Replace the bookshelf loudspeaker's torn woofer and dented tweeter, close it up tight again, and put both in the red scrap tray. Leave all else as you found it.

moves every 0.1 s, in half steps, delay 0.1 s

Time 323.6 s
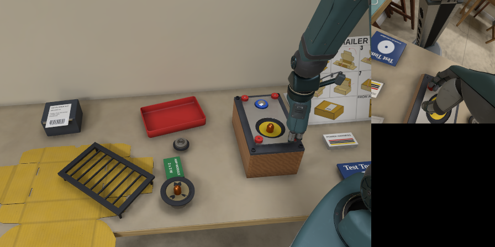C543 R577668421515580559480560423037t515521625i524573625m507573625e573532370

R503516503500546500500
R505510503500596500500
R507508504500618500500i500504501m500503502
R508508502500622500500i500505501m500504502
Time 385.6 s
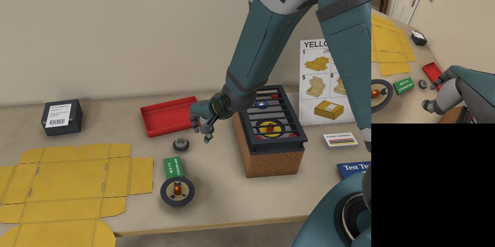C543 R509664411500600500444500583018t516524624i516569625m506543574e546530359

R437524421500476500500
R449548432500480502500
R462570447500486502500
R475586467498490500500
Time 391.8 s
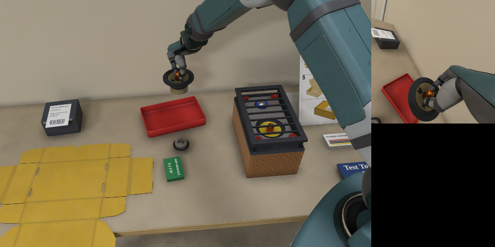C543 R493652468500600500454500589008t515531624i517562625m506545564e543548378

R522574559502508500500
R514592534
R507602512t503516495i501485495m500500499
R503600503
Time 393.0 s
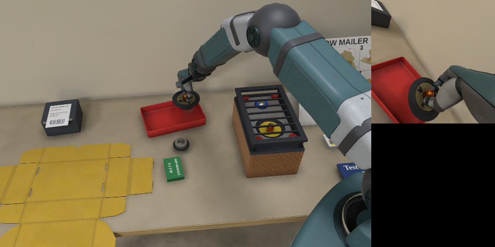C543 R498685479500600500458500591008t517531624i515562625m507545563e542577392

hold
hold
R500494500
hold
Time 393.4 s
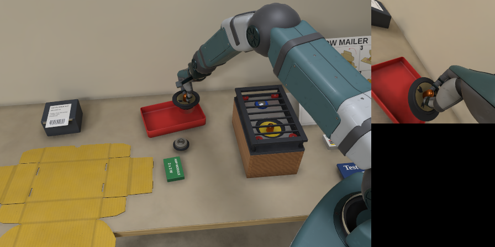C543 R498685479500600500458500591008t517531624i515562625m507545563e542577392

Rt500515495
hold
hold
R497516497
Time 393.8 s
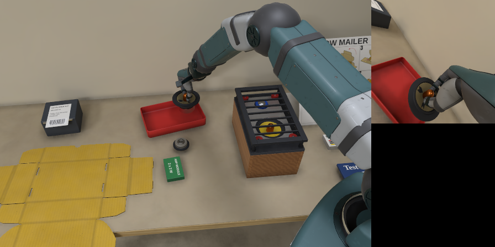C543 R498685479500600500458500591008t516531624i515562625m507545563e542577392

R495534495
R495542495
R495538497
R497530497
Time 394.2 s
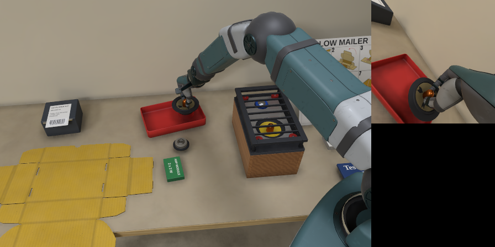C543 R497691479500600500458500591008t516531624i515562625m507545563e541582392

R499518498
hold
hold
R500502500t501512497i502488497
Rt500504499i500496499
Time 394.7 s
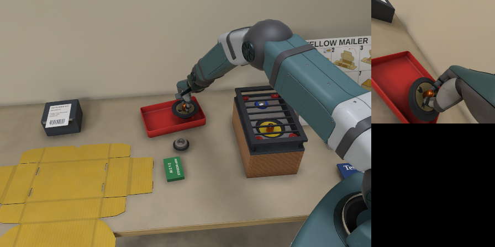C543 R497696478500600500458500591008t516531624i515562625m507545563e540586393

Rt500499500i500501500
Rt500497500i500503500
Rt500496500i500504500
hold
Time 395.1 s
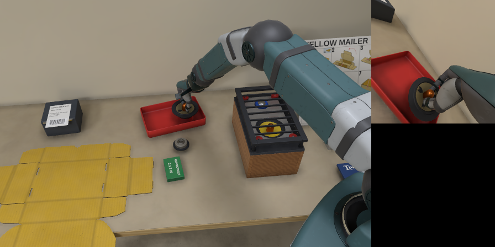C543 R497696478500600500458500591011t516529624i515565625m507545563e540586393

hold
hold
R500498500
R500484500
R500468500m500499503
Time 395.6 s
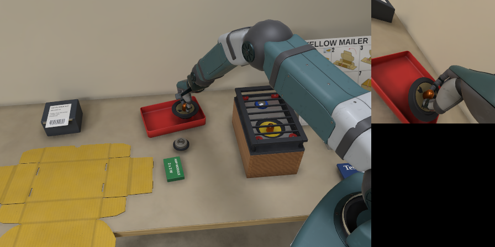C543 R497696478500600500458500591015t515526624i515567625m507545563e540586393

R500446500m500499507
R500426498t500494500i500506500m500498507
R499408489498498500500t500486500i500514500m500500505
R496402476i500513500m500501504
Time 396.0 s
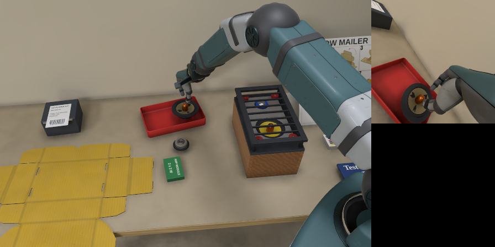C543 R497683478500600500458499591018t515523624i515571625m507543569e541577391

R491414452500494500500t500491500m500501504
R488434425500492500500
R486462406498490500500
R487490396498490500500
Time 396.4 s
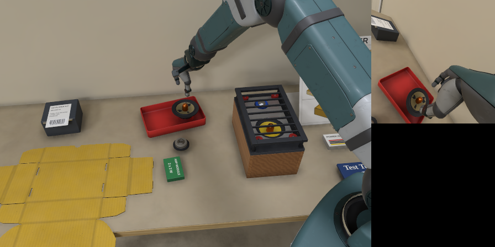C543 R495667469500600501455499589035t515513624i515581625m507544573e542558384

R491514395498490500500
R494534402498490500500
R496564425498492500500
R496590452
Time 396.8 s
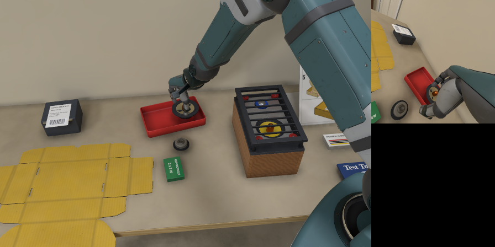C543 R493669447500600500448500586036t515512624i515581625m507544574e540548376

R495604478500498500500
R498602493
R500582498
R500556498500500500500
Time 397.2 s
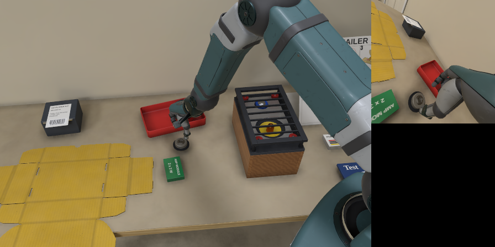C543 R493692440500600500446500584036t515512624i515582625m507544574e535560381

R500528500
hold
hold
hold
hold
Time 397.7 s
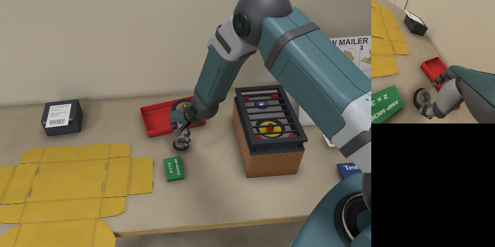C543 R493697440500600500446500584036t515512624i515582625m507544574e533566383

R500516500
R500532502
R500534502
R500526502
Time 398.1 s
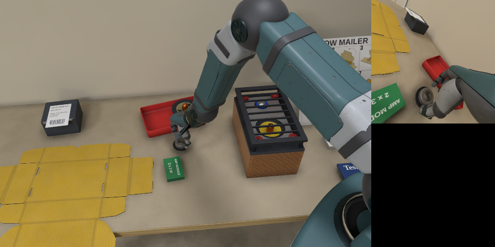C543 R492701441500600500446500584036t515512624i515582625m507544574e533569384

R500514500
hold
hold
Rt500507500i500494500
Rt500512500i500488500
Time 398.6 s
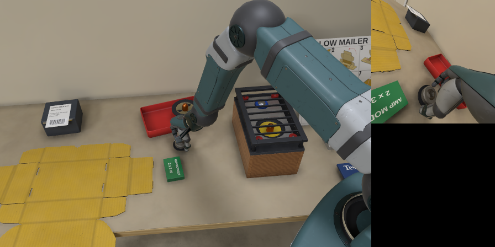C543 R492704441500600500446500584036t515512624i515581625m507544574e532572385

Rt500503500i500498500
Rt500509499i501493499m500500499
Rt501515497i502487497m500500497
Rt501520496i502481496
Rm500500497
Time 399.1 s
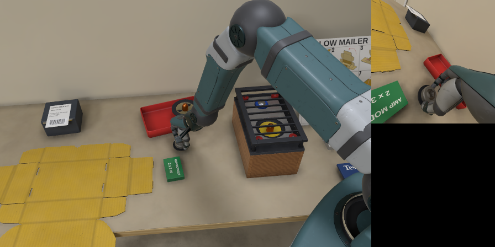C543 R492704441500600500446500584024t515521624i516574625m507544573e532572385

Rt501519496i502481496m500500497
Ri502480495m500500497
Rm500500497
Rm500500497
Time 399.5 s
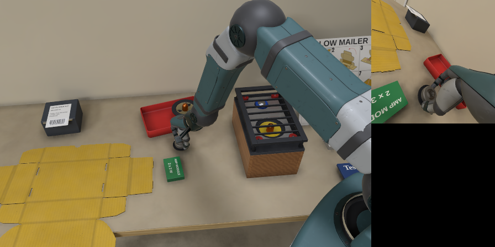C543 R492704441500600500446500584023t515521624i515574625m507544569e532572385

hold
Rm500500497
R501502502
hold
Rm500501498
hold
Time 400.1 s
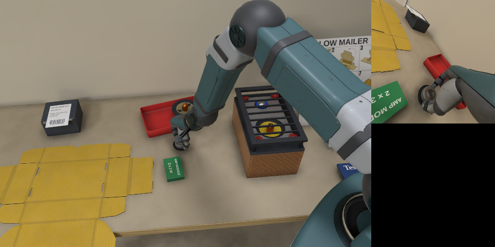C543 R492704441500600500446500584023t515521624i515574625m507545563e532572385

hold
R500486500
R500466500
R500436500
R500412500
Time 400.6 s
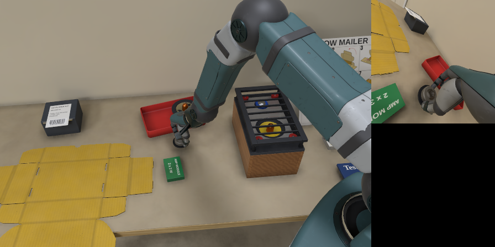C543 R493699441500600500446500584023t515521624i515574625m507545562e533569384

R500396500
R500390500
R497390505
R490394514
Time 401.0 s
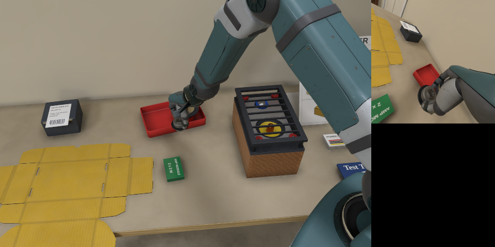C543 R492677441500600501446499584023t515521624i515574625m507545562e537553378

R477408535
R463428559
R450460578
R445488587
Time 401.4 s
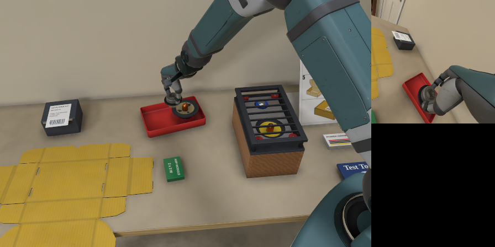C543 R487659450500600500446500584023t515521624i515574625m507545562e540545373

R446518585
R452546577
R466576553
R480598532
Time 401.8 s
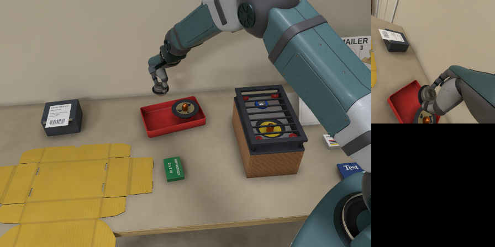C543 R476664467501600499446501584023t515522624i515574625m507545562e535561381

R492608515
R499604504
R500584498
R500560498
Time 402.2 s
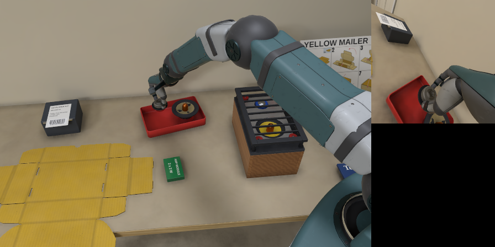C543 R474686470501600500446501584023t515522624i515574625m507545562e531580387

R500530500
hold
hold
hold
hold
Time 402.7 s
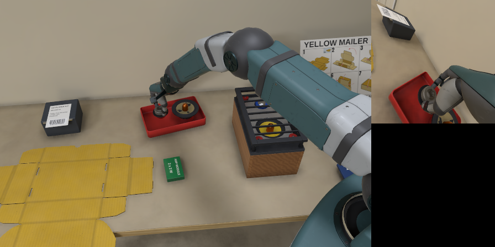C543 R474692470500600500447500584023t515522624i515574625m507545562e531587388

R500518498
R500536498
R500544498
R500540500
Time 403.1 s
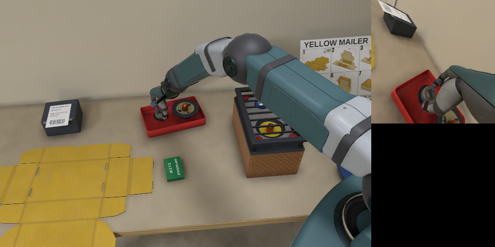C543 R474696470500600500446500584023t515522624i515574625m507545562e530590388

R502530500
R502518500
R500508500
hold
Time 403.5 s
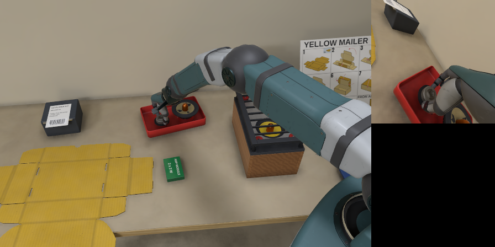C543 R474703470500600500447500584023t515521624i515574625m507545562e530596388

hold
Rt500510498i501490498
Rt499500500i501500500
Rt500498500i500502500
Rt500496500i500504500
Rt501493500i500506500m500499503
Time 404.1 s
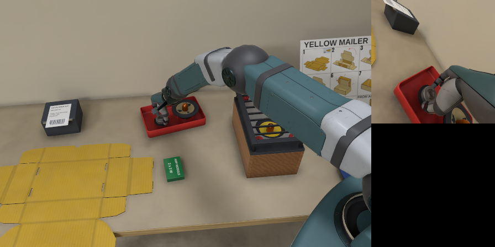C543 R474703470500600500447500584024t515521624i515575625m507545562e530596388

Rt500493500i500506500m500499506
Ri500505500
Rt500499500i500501500m500500506
R500492500i500498500m500500506
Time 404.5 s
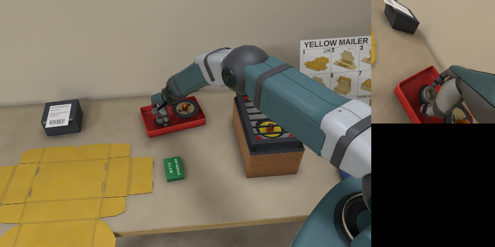C543 R474703470500600500446500584033t515514624i515581625m507544567e530596388

R500480500
R500472500m500500503
R500468500
R500460500
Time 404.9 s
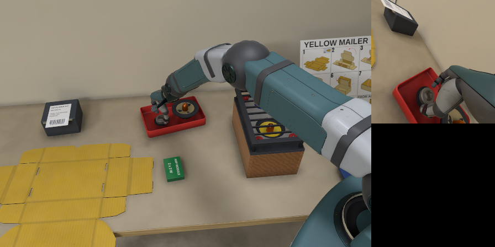C543 R474699470500600500446500584033t515514624i515580625m507544573e530593388

R500452500
R500436500
R500416500
R502404499t500490500i500510500
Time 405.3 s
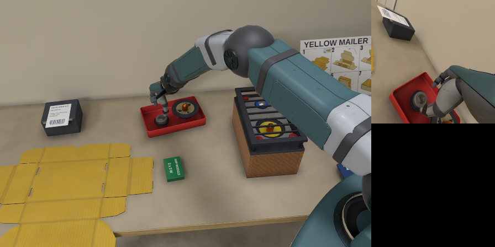C543 R474689470500600500446500584033t515514624i515579625m507544574e531584387

R503400497
R509402488t500492500
R520410470
R532426452
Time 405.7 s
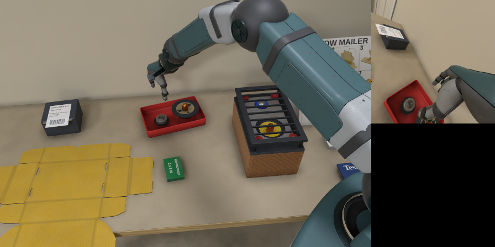C543 R475668469500600501447499584046t515505624i515589625m507544574e533567384

R543448434
R549470426
R552484422
R545496433498502500500
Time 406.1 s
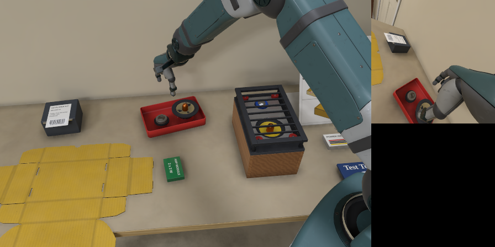C543 R484656456500600501447499585048t515504624i515589625m507544574e539548375

R532508452
R518514476
R506508491
R500502498
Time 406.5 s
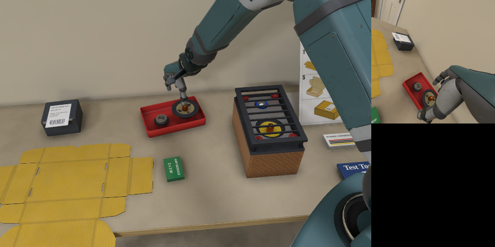C543 R491656445500600500447499585048t515504624i515589625m507544574e542541370

hold
hold
hold
hold
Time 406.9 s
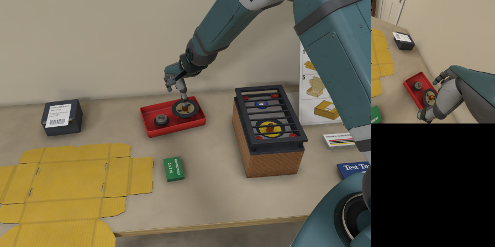C543 R491657445500600500447500585048t515504624i515589625m507544574e542541370

hold
hold
hold
hold
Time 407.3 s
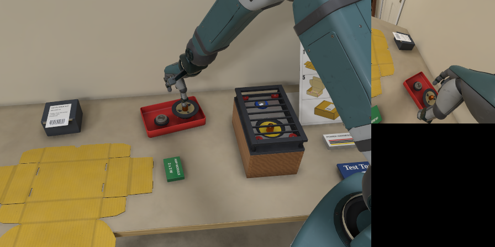C543 R491657445500600500447500585048t515504624i515589625m507544574e542541370

hold
hold
hold
hold
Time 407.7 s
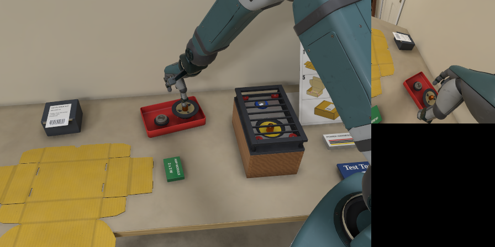C543 R491657445500600500447500585048t515504624i515589625m507544574e542541370

done
